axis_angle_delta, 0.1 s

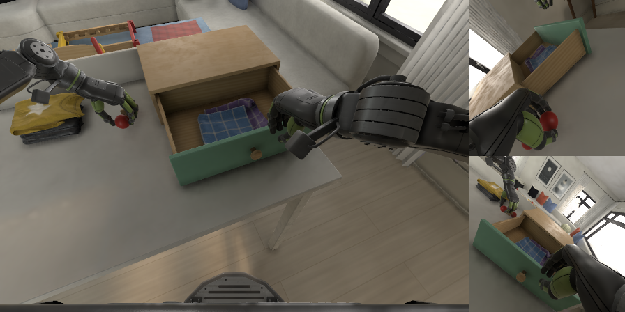R 406 -93 1034, 21 11 -97, 86 46 24, 8, tips 15 35 124, 21 58 125, 4 59 125, -13 59 122, -28 61 109. L 558 330 916, 0 1 -100, -21 98 1, 33, tips 15 -22 124, 21 -71 126, 3 -70 125, -13 -64 122, -27 -67 109. Base. Head 0 54. Camera 96 1 1377, 59 0 -81, 0 -100 0

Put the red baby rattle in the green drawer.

right position: 0.0 0.0 0.0; rotation: 1.00 0.02 -0.08 0.1; gripper: 0.8; thumb: 0.0 0.1 0.1; index: 0.0 0.0 0.0; middle: 0.0 0.0 0.0; ring: 0.0 0.0 0.0
left position: 0.0 0.0 0.8; rotation: -0.05 1.00 -0.05 0.1; gripper: 1.8; thumb: 0.1 -1.4 -0.3; index: -0.1 0.9 -0.2; middle: 0.0 0.4 -0.1; ring: 0.0 0.0 0.0; little: 0.0 -0.1 0.0
base: 0.0 0.0 0.0
